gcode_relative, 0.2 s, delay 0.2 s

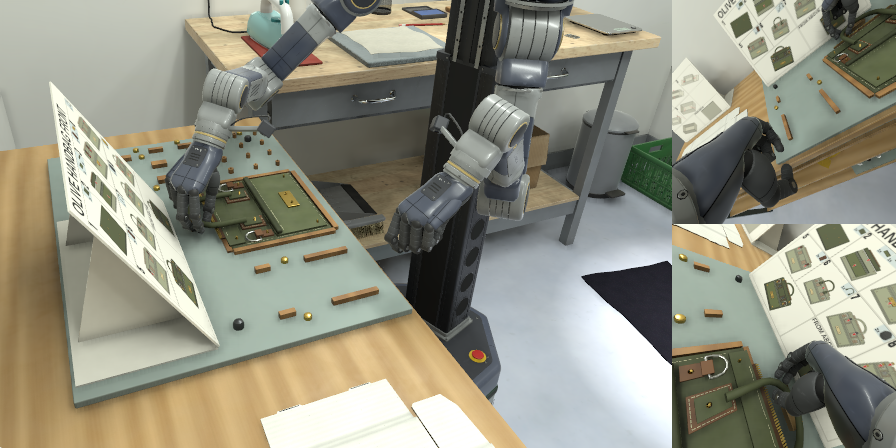R 595 -75 35, 3 1 -100, 94 35 3, 14, tips 15 32 124, 24 62 126, 7 61 126, -10 40 61, -22 41 55. L 418 272 75, 0 0 -100, -97 26 0, 10, tips 18 -29 107, 17 -65 108, 7 -43 74, -10 -40 66, -21 -39 60. Base. Camera 1077 736 640, -60 -58 -55, -72 70 4

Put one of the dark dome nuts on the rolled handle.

T1 G91 G1 X-0.3 Y0.7 Z3.3 A0.0 B0.0 C0.0 S14.5
T1 M100 (ring) 0.0 -0.6 0.9
T1 M100 (little) 0.2 0.4 1.0
T2 G91 G1 X0.0 Y0.0 Z0.0 A0.0 B0.0 C0.0 S10.5
